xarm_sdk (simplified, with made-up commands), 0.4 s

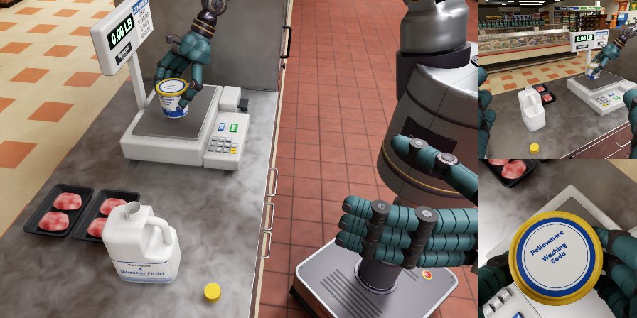R 578 -746 243, 58 3 -82, 4 -100 0, 97, tips 0 -66 231, 37 54 234, 0 60 234, -37 51 234. L 617 119 516, 30 -95 -7, -95 -30 -3, 202, tips 0 120 232, 37 -117 234, 0 -117 234, -37 -117 234. Camera 1040 294 921, -44 -60 -67, -81 59 0
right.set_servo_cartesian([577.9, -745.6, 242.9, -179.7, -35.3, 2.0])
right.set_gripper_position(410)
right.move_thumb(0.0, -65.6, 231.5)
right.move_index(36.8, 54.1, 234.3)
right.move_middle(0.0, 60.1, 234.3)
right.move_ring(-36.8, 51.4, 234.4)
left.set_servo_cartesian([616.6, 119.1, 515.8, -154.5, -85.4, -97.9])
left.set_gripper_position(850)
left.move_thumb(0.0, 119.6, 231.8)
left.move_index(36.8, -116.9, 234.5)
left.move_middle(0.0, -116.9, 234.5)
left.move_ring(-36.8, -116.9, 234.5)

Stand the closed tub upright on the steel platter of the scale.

right.set_servo_cartesian([561.3, -775.5, 231.9, -180.0, -35.7, 0.6])
right.set_gripper_position(348)
right.move_thumb(0.0, -46.1, 228.7)
right.move_index(36.9, 42.5, 232.4)
right.move_middle(0.0, 49.6, 233.2)
right.move_ring(-36.9, 39.9, 232.5)
left.set_servo_cartesian([616.7, 119.2, 515.6, -153.4, -85.5, -98.9])
